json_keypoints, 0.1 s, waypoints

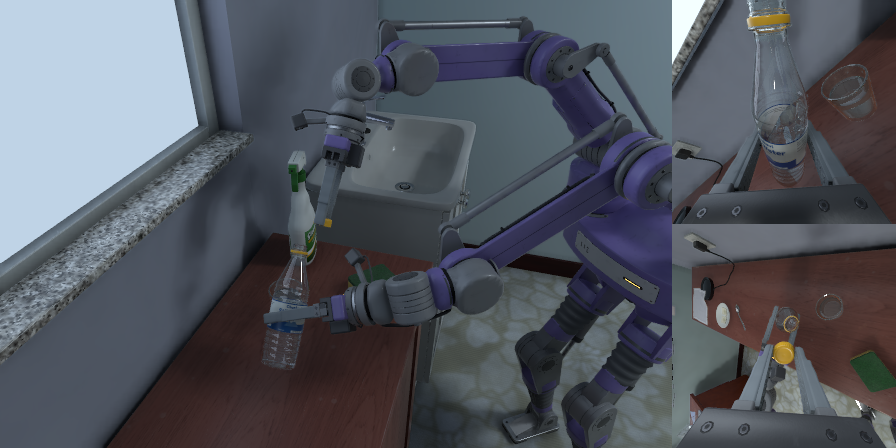R 723 -57 265, 42 39 -82, -45 -69 -56, 30. L 826 -7 111, 79 -50 -35, -60 -50 -62, 54. Camera 939 615 728, -28 -78 -56, -94 35 -2
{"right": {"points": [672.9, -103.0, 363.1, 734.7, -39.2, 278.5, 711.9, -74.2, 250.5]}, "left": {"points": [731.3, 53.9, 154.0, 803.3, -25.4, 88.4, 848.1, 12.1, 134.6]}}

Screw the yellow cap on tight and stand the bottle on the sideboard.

{"right": {"points": [679.7, -97.1, 350.6, 734.7, -43.8, 257.7, 725.4, -58.0, 246.3]}, "left": {"points": [722.1, 73.0, 160.0, 785.4, -15.3, 98.5, 831.4, 16.5, 138.8]}}
